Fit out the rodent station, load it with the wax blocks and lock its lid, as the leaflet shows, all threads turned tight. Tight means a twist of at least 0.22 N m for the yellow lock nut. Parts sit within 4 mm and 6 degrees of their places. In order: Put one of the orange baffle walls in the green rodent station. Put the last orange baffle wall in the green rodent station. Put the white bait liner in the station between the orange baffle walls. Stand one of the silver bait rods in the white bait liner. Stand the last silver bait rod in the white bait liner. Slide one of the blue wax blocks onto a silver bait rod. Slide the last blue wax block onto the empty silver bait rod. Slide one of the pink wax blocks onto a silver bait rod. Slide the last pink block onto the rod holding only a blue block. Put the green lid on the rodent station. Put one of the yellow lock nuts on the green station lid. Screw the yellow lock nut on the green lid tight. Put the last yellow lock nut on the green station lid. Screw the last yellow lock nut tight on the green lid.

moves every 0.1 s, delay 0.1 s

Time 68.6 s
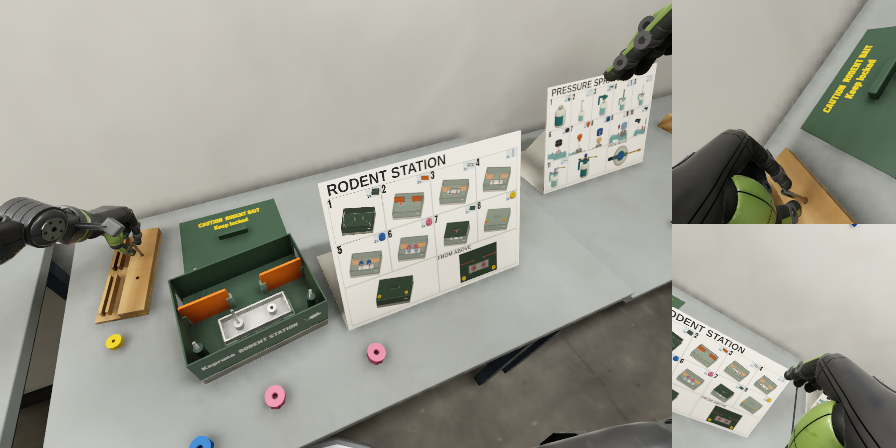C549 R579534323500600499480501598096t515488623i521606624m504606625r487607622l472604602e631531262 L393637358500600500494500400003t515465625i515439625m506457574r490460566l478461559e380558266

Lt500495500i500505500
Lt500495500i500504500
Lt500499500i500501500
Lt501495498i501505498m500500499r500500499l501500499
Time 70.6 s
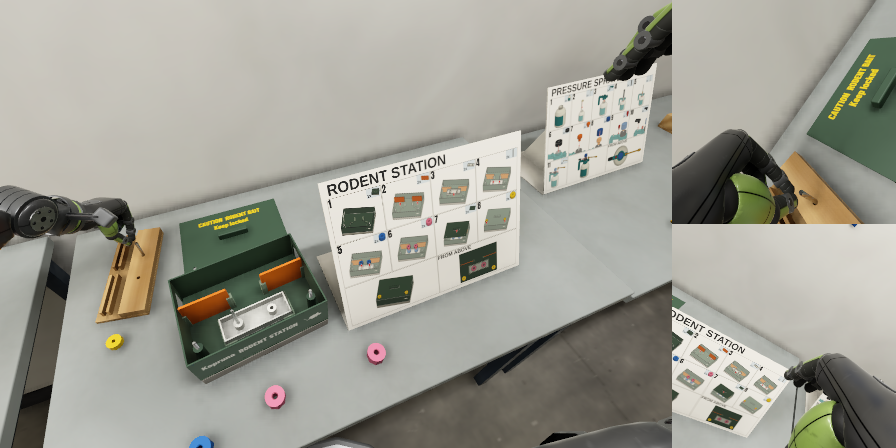C549 R579534323500600499480501598096t515488623i521606624m504606625r487607622l472604602e631531262 L393631358500600500494500400000t515458624i516446625m507456568r490459560l478460554e379555264

L500491499t501513501i499489501
L500488499t500510500m500500502r500501503l500501503
L500487499m500500502r500500502
L500490499
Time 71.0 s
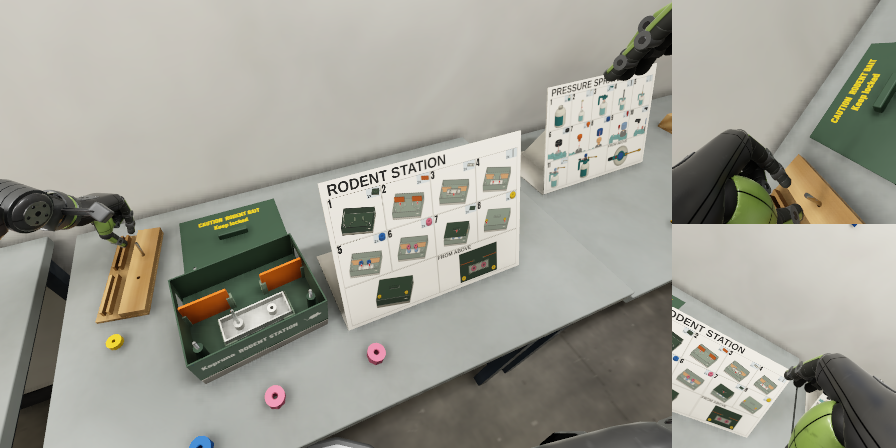C549 R579534323500600499480501598096t515488623i521606624m504606625r487607622l472604602e631531262 L393628358500600500494500400010t515471624i515435626m507456572r490460565l479461559e378554264

L500494499m500500502
hold
hold
hold
L503505499
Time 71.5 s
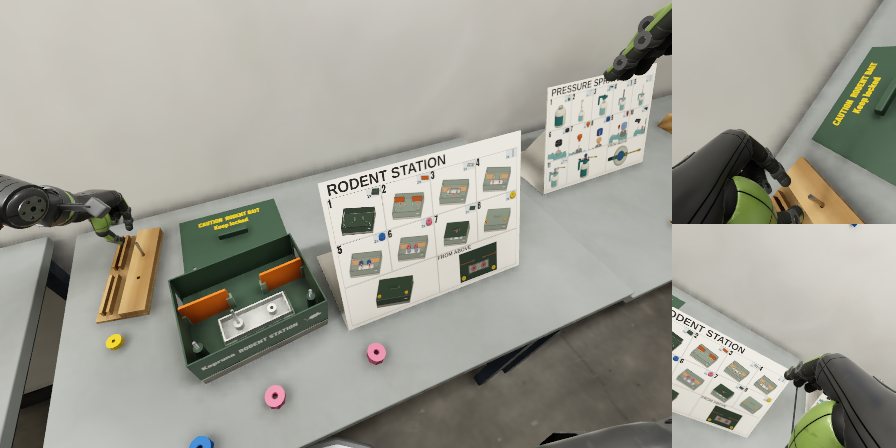C549 R579534323500600499480501598096t515488623i521606624m504606625r487607622l472604602e631531262 L393626358500600500494500400012t515472624i515435626m507456574r490460566l479461559e378553263

L506512499
L505519499
L503522499
L501520499
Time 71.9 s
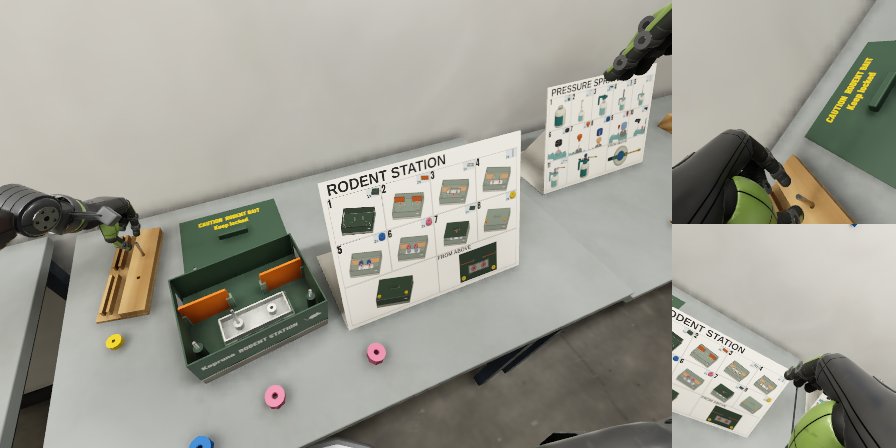C549 R579534323500600499480501598096t515488623i521606624m504606625r487607622l472604602e631531262 L394632358500600500494500400012t515472624i515435626m507456574r490460566l479461559e379555264

L500514499e503504504
L500506499
L500501499
hold
